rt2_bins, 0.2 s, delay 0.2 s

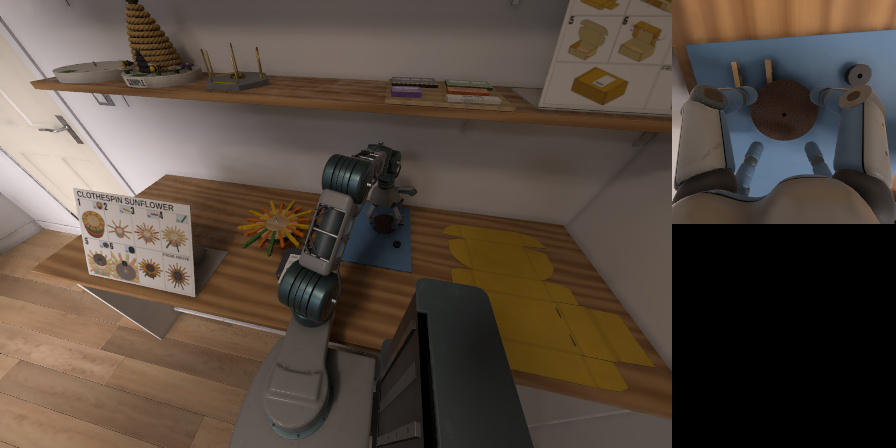R -96 -624 60, -11 -6 -99, 74 66 -13, 98, tips 0 -59 157, 58 0 158, 0 58 158, -59 0 158. Base. Head -78 44. Camera -43 82 675, 15 -70 -69, -98 -21 0

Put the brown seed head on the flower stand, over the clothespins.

0 127 128 120 128 128 128 98 128 128 128 128 128 128 128 128 128 128 128 128 128 128 128 128 128
